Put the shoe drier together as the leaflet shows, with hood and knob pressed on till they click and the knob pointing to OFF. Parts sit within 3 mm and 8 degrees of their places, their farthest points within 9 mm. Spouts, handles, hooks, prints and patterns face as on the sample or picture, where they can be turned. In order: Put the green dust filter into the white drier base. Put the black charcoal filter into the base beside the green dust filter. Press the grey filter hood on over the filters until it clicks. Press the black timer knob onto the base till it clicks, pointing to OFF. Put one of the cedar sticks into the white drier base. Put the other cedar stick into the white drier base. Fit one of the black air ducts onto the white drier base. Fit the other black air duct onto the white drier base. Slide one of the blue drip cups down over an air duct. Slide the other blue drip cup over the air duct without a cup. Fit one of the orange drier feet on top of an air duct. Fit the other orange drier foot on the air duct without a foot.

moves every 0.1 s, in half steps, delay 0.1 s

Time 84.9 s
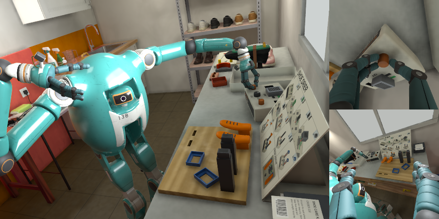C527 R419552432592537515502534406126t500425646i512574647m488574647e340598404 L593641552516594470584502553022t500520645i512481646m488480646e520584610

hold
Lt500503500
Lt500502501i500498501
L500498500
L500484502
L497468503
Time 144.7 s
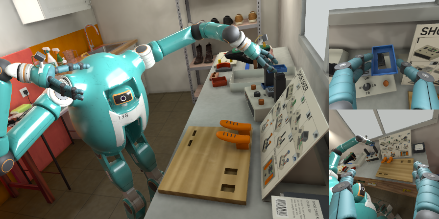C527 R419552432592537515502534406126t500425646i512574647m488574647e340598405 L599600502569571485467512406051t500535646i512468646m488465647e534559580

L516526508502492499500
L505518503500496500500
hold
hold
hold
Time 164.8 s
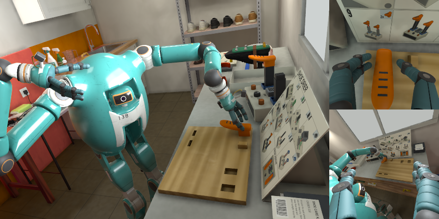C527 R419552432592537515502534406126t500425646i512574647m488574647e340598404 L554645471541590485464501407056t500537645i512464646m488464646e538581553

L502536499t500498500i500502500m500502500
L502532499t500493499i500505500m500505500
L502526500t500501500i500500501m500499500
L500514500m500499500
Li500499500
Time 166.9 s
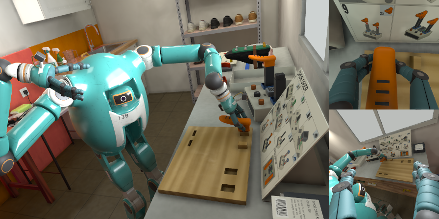C527 R419552432592537515502534406126t500425646i512574647m488574647e340598404 L555647471541590485464501407028t500522645i512477646m488477646e537582553

L514416510500498500500
L530414520501496502500
L550418531501494502500
L562430540501492502500
L571440547500490500500
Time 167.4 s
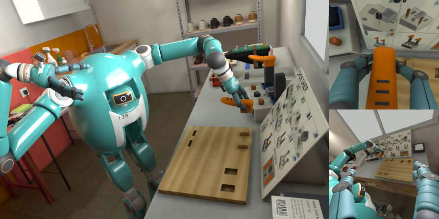C527 R419552432592537515502534406126t500425646i512574647m488574647e340598404 L561626475540590486466501406028t500522645i512477646m488477646e538572557

L575446548500490500500
L576450550502490500500
L576450550501488502500
L577452548500488500500
L578452551500490500500e496476509
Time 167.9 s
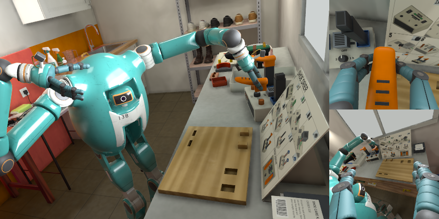C527 R419552432592537515502534406126t500425646i512574647m488574647e340598404 L581611488540591491475501403028t500522645i512477646m488477646e537565565

L576454550502490500500
L576458550502490500500
L569480546502490500500
L559496537500492500500
L537514524500494500500
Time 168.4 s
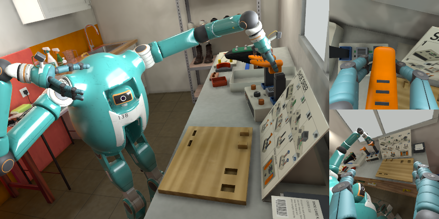C527 R419552432591537515502534406126t500425646i512574647m488574647e340598405 L601600501540591495485502401028t500522645i512477646m488477646e537561565

L516522510
L504516501
hold
L498500500
hold
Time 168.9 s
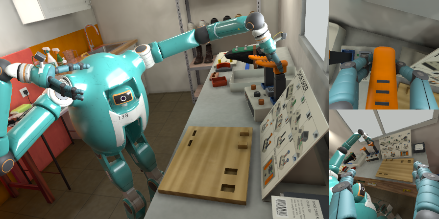C527 R419552432592537515502534406126t500425646i512574647m488574647e340598404 L607604504540591496487502401028t500522645i512477646m488477646e537563564

hold
hold
L500504500500498502500
L500508498500496506500
L500512498
L500512498
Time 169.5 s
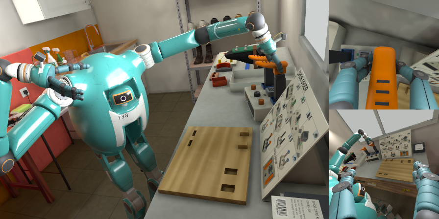C527 R419552432592537515502534406126t500425646i512574647m488574647e340598404 L606605504539592497489502401028t500522645i512477646m488477646e537563563

L500518500
L500520500
L500526502
L500530500
L500528500
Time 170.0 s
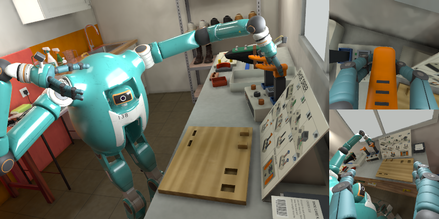C527 R419552432592537515502534406126t500425646i512574647m488574647e340598405 L607608504539592497489501401028t500522645i512477646m488477646e537564563

L500524500
L500524502
L500528502
hold
hold
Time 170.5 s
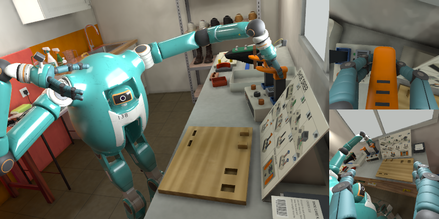C527 R419552432592537515502534406126t500425646i512574647m488574647e340598405 L607611504540592497489501401028t500522644i512477646m488477646e537566564

L500520500
L500514502
L500510502
L500506502
hold
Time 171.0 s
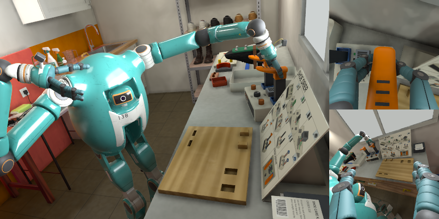C527 R419552432591537515502534406126t500425646i512574647m488574647e340598405 L607611504539592497489501401028t500522644i512477646m488477646e537566563

hold
hold
L500506500
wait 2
Lt500485495i500512497m500512497
Lt500499500i500501500m500501500
Lt500501500i500499500m500499500
Lt500502500i500498500m500498500
Lt500503500i500497500m500497500
Lt500508500i500492500m500492500
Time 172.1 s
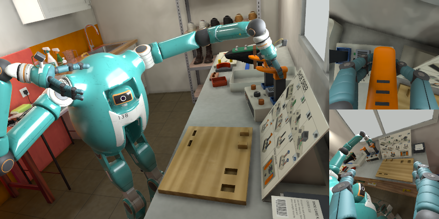C527 R419552432592537515502534406126t500425646i512574647m488574647e340598404 L606611504539592497489501401032t500524645i512475647m488475647e537565563

Lt500511500i500490500m500491500
Lt500508500i500493500
Li500496500
hold
L500494502
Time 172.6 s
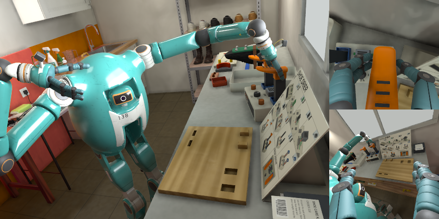C527 R419552432592537515502534406126t500425646i512574647m488574647e340598404 L607611504538592497489502401052t500535645i512466647m488466647e537566563

L498478501
L498460501
L496450499
L494442500
L489434501
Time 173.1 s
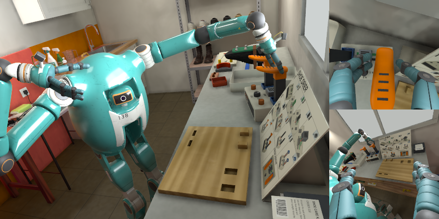C527 R419552432592537515502534406126t500425646i512574647m488574647e340598404 L606602504538592497489501401052t500535645i512465647m488466647e537563563

L473438510
L445448521
L422464532t500509500i500492500m500491500
L413478536t500513500i500487500m500487500
L408488537500500500500
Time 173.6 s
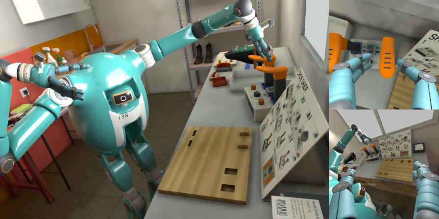C527 R419552432592537515502534406126t500425646i512574647m488574647e340598404 L593589509539592497489501401060t500539645i512462647m488462647e535556571

L408490537
L413492534
L425492528
L441494522
L459496516502500500500
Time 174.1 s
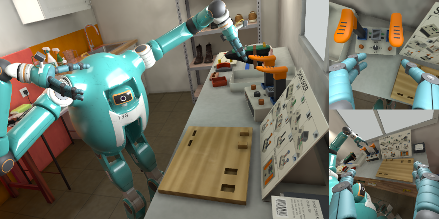C527 R419552432592537515502534406126t500425646i512574647m488574647e340598405 L570586518539592497489501401078t500548645i512453647m488453647e529552588

L475498508
L491500504
L500502500500500502500
L500502500
L500500500
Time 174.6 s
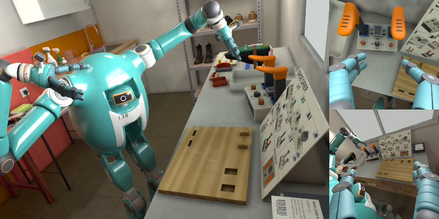C527 R419552432592537515502534406126t500425646i512574647m488574647e340598404 L566585520539592497489502401078t500548645i512453647m488453647e528551591

hold
hold
hold
hold
hold
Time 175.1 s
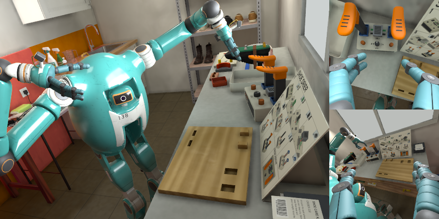C527 R419552432592537515502534406126t500425646i512574647m488574647e340598404 L566585520539592497489502401078t500548645i512453647m488453647e528551591

hold
hold
hold
hold
hold
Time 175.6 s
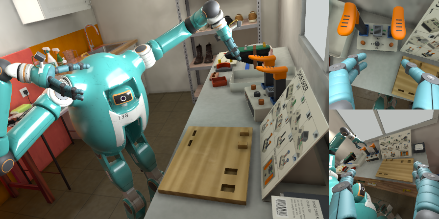C527 R419552432592537515502534406126t500425646i512574647m488574647e340598404 L566585520539592497489502401078t500548645i512453647m488453647e528551591

done
